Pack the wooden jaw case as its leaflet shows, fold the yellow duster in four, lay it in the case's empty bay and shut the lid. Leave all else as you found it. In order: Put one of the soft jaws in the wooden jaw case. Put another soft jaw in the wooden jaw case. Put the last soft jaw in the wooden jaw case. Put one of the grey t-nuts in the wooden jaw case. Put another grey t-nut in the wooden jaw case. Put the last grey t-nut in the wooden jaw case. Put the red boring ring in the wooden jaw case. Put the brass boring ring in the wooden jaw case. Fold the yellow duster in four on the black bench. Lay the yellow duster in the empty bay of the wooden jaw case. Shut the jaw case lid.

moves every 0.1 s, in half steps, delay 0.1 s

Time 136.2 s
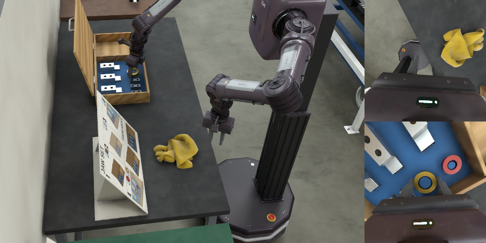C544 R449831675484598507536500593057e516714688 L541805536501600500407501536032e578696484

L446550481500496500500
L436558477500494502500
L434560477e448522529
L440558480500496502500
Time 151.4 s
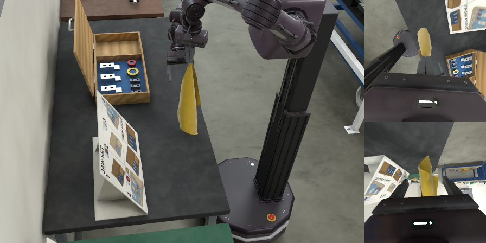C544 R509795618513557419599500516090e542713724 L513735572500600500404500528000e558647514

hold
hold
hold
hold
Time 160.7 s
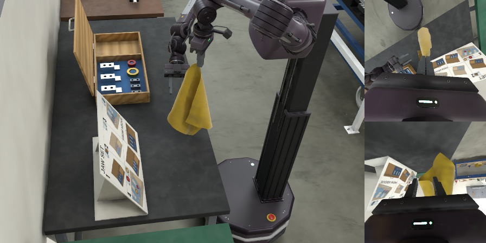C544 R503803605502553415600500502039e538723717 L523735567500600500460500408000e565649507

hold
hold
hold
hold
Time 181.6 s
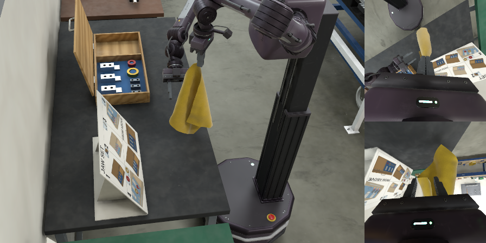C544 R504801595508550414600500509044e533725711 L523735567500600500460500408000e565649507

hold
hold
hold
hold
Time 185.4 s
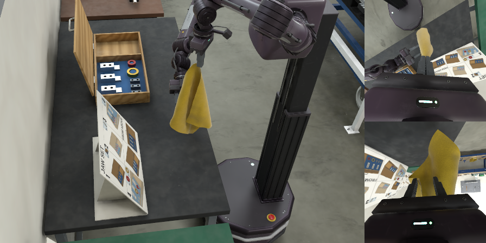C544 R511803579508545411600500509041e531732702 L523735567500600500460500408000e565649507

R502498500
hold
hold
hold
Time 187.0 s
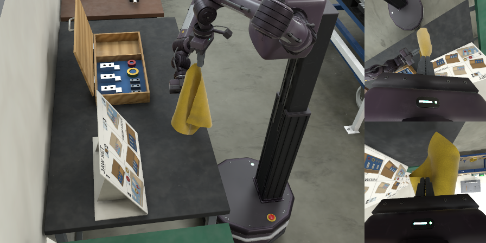C544 R511802579508545411600500509002e531732702 L523735567500600500460500408000e565649507

hold
hold
hold
hold
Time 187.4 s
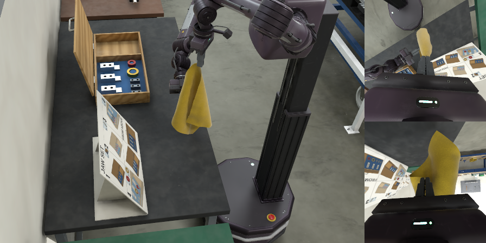C544 R511802579508545411600500509002e531732702 L523735567500600500460500408000e565649507

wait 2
R504490513508500501500 L505504497504508503500
R506480527518500502500 L505510493508516503500
R510464546534498505500 L510518485511526506500
R516450563546496504500 L511524479515536508500
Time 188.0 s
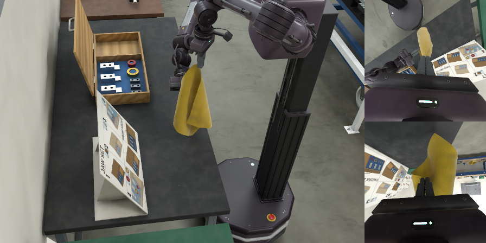C544 R512800582508551414600500509002e531729704 L523736566499600503454502411000e566650504

R517440571554496505500 L514526474519542509500e543540447
R517436571558496506500 L514528472521544511500e551546448
R516432563560494506500 L514532472520546513500
R515428554560494506500 L514534474520546515500
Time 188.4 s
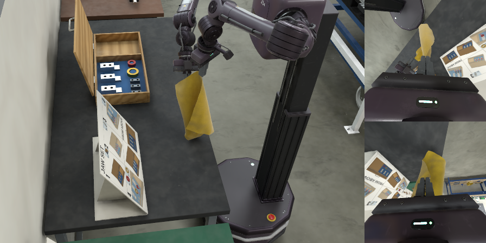C544 R515788597507579440599500511002e526713709 L525742561496598517429509430000e576659493

R511424550559496508500e442412423 L512532473522544517500e557586453
R512422544559498508500e444388404 L514530472522540517500e560590462
R513424538555498508500e460376396 L514530472518536517500e558574472
R513430536552498507500e479380398 L513526478516534516500
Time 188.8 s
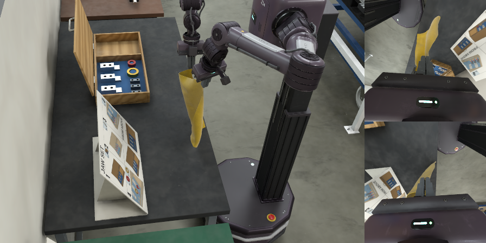C544 R517772608503598479599500514002e515693695 L528750555493593535409509459000e590677483

R512440534544500506500e496398413 L512522484514528514500
R508452527534500505500e507416430 L510516489511520512500
R506468519522498501500e511442451 L507510495507514509500
R504480513512500500500e510462469 L504506499505510505500
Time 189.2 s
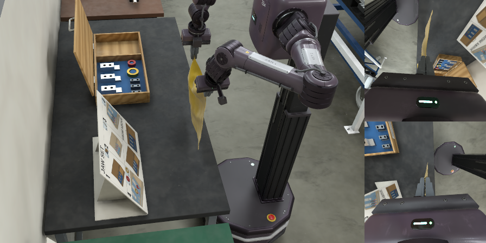C544 R519759614498599511599501515002e514671677 L530755550492588547402502480000e600687480

R503490508506500501500
hold
hold
hold
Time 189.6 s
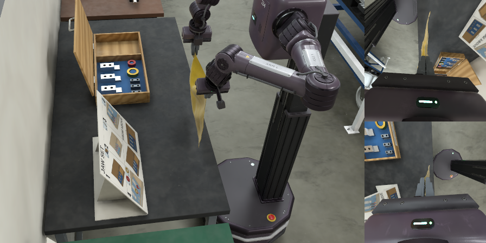C544 R520756615497598517599500516002e515665673 L530756549492587550401500484000e602688480

hold
hold
R501500504 L501498504
L501498506
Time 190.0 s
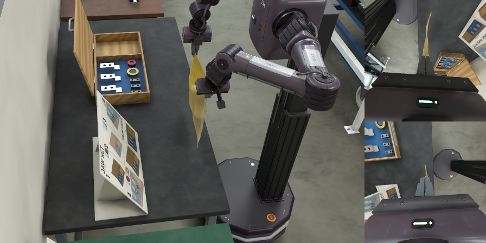C544 R520756615497598517599500516002e515665673 L530756549492587549401500484000e602688480

R503498505
R503498505
hold
hold
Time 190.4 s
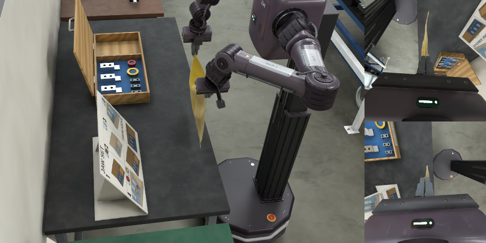C544 R520756616497598517599500516002e515666673 L530756550492587549401500484000e601688480

L502498502
hold
hold
hold
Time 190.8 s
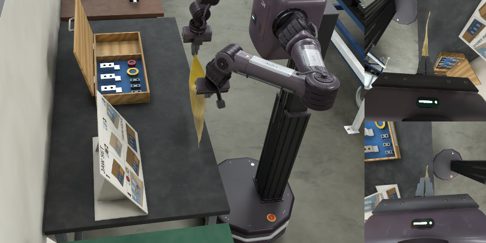C544 R520756616497598517599500516002e515666673 L530756550492587549401500484000e601688480

hold
hold
hold
hold
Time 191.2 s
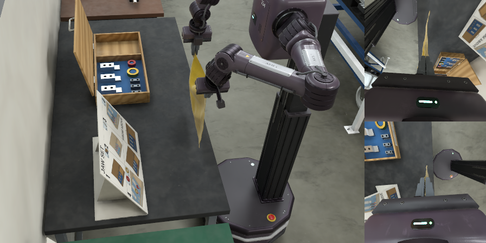C544 R520756616497598517599500516002e515666673 L530756550492587549401500484000e601688480

hold
hold
R488508500e501494492 L488508500
R470522498e504486484 L470520496
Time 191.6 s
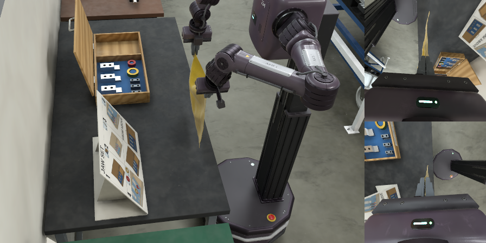C544 R520756616497598517599500516002e515666673 L530756550492587549401500484000e601688480

R446538495e508478473 L447538491
R424552492e507482461 L425552486e424492510
R413558490e498506457 L415558485e415502515
R411560490e487532464 L415560485
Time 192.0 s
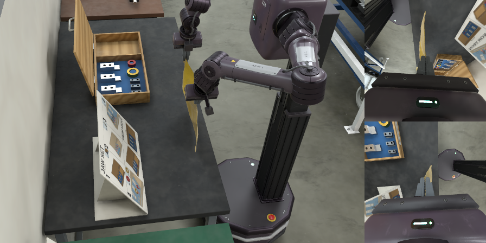C544 R508764614498598518599499516002e516662667 L518764547492587549401500484000e590685481

R416564493e481554465 L417564487
R422570494 L423568488
R428576492 L427574490
R433578491e488578454 L431576491
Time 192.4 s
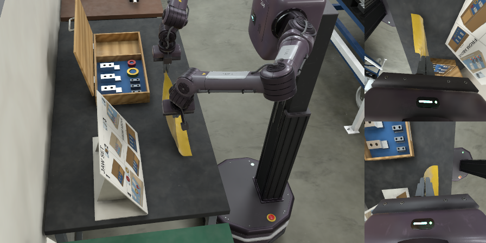C544 R488779612498598517599499516002e513671659 L499779543493587550401501484000e571686487

R439578490e492590457 L437578489
R445576492e497592459 L441574490
R454564496e504576456 L450562495
R466550497e510566459 L464546497
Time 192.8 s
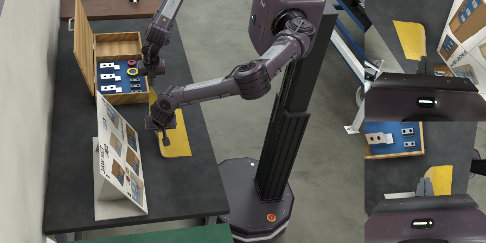C544 R473796609498598517599499516002e512689650 L485796541493587550401501484000e555694496

R480532497e511552467 L478530499
R492518501e509536477 L488518498
R498506502e506524485
Re504510486 L502500502
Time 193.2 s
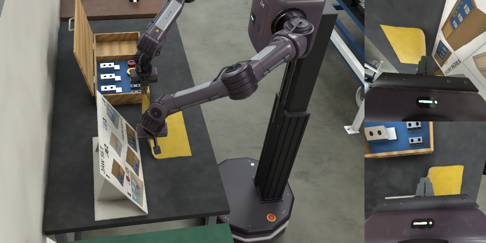C544 R467804608497598517599500516002e513699645 L478805540493586550401501484000e549699502

hold
hold
hold
hold
hold
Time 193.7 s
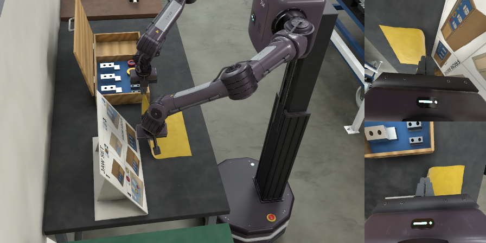C544 R467805608497598517599500516002e513699644 L478805540492587549401500484000e549700502

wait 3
R517502506499500506500 L516500504499500506500
R535506509498500512500 L531504506498500512500
R557510514497500520500e487506565 L555510509495500522500
R575514514496500528500 L573514512494502529500
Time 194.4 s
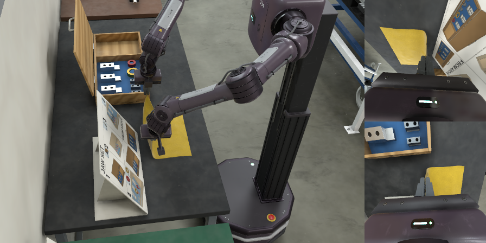C544 R471806609491598517599506516002e512697649 L482806541487586549401494484000e553700498

R581522513494500531500 L581522513496502532500
R579530511494500531500 L579530515496500532500
R573542512496500532500 L571540512496500532500
R567550511496500532500 L563548511496500532500e555536483
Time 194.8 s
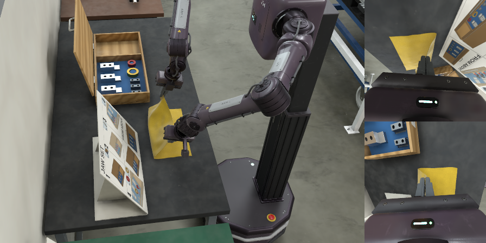C544 R489812611468594513594530515002e510700661 L499812543466583545406470486000e571702487

R561550510494500529500 L561550512496500528500e550544491
R559548512495500525500e516566488 L559548512497500526500e539542497
R553544511497500520500e521574497 L551544509497500522500
R545542508498500516500e524572501 L545542508498500516500
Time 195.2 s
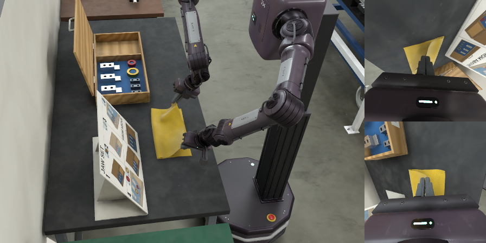C544 R502823613450586510586549513002e513712659 L512823545450575543414451487000e582710485

R537540507498500512500e523556497 L537540507498500512500
R531538508499500510500 L531536508499500510500
R524526505 L524526505
R516516504499500504518e510520503 L516516504500500502520e504518503
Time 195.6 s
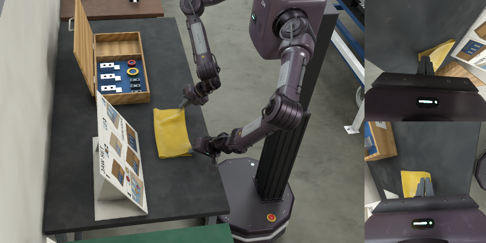C544 R510832615442581509581556513002e517725658 L520832546444572542418443488000e583716486

L508506503
hold
R502498502
hold
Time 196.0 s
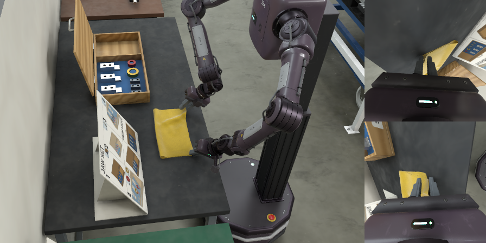C544 R511833615441580509581557513020e519728658 L521833547444571542419443488017e584718487

hold
L502496500
R508488501 L509488495
R516476500498500500536 L517476490500502502526
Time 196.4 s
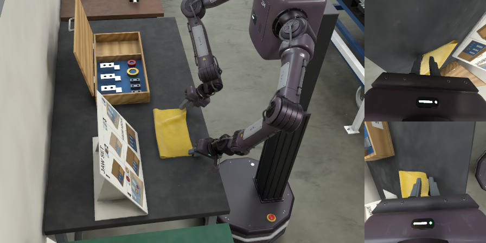C544 R511833615441581509581557513020e519728658 L521833546444571542419443488020e584718487

R523460509499500496500 L524460487494512499500
R522448519499500492500 L522450485484524496500
R501452538500500488500 L505456495476536495500e522462487
R480464556498498482500 L485470506473544494500
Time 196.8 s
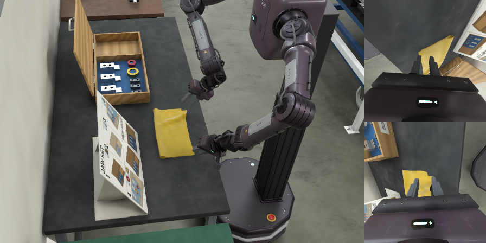C544 R515824617445583508583554512040e518726663 L525824543450575543417444503023e590710483

R467470566497498477500 L474476513471548492500
R460474571497498475500 L470478514469550492500
R460474571498498473500 L472478512469550492500
R463472568496496473500e522446604 L474478511469548492500
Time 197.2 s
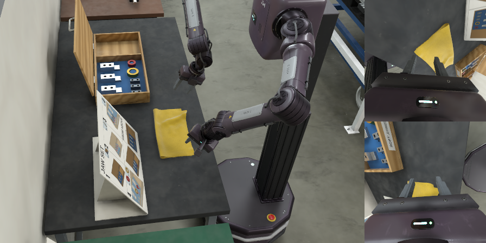C544 R507818632460592506591539513056e514711683 L519819545470587539423453544046e585707483

R463470568495496475500e533460597 L477478507469548494500
R462472572497498475500e534466579 L475478507469548494500
R460474569497498475500e528466558 L473478508469548492500
R461476565497498477500e525470542 L473478508471546492500e409476548
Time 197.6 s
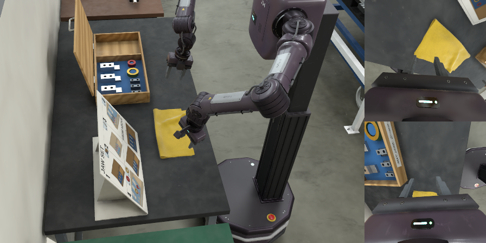C544 R498812647479598503597521514056e520701704 L513814546487596526445471578046e571704488

R465476562497498479500e518476529 L473478506473544492500e418476552
R472478555498498482500 L475480505473540494500
R478482545500500486500 L481482506478534495500
R483484534500500488500 L486486502484526496500
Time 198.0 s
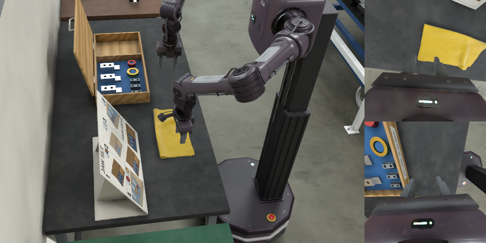C544 R491807659494600501599506516056e525695712 L507810548498600508472492596046e554699498

R489488523499500492500 L492490499488518498500
R494492511499500496500 L496494499492510499500
R499496506
L502500500500502500500
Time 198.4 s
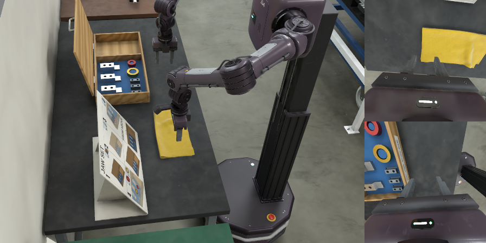C544 R488805664500600499599500516056e526694713 L505808548500600500484500599046e548697503

hold
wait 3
R502498498 L504498499
hold
R502498498 L502500498
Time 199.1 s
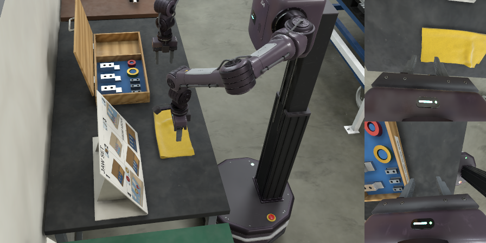C544 R488805664500600500599500516056e526694713 L505809548500600500484500599046e548697503

L502500498
hold
hold
L502514500
L500536500502500500500
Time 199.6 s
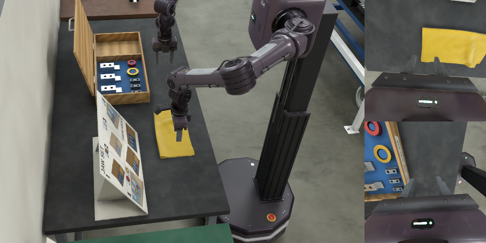C544 R488805664500600500599500516056e526694713 L505809548500600500484500599046e548697503

L500560500506500501500
L500574498508500501500
L500576498
L500568500504500503500
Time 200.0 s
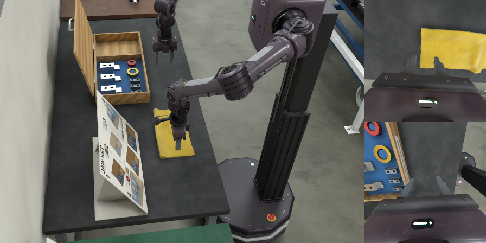C544 R488805664500600500599500516056e526694713 L505823548500600504484496599046e547704505

L502556500e491532521
L504546501e489526523
L502530500
L502518500
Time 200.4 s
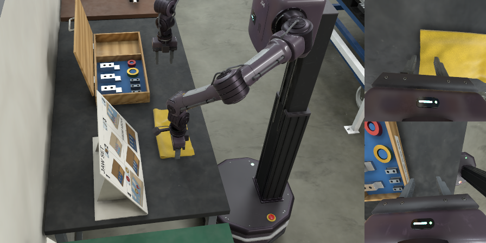C544 R488805664500600500599501516056e526694713 L505835548499600505484495599046e545711510

hold
hold
R502500498 L502502498500500500460
L502502498500500500460
L502502498500500500460
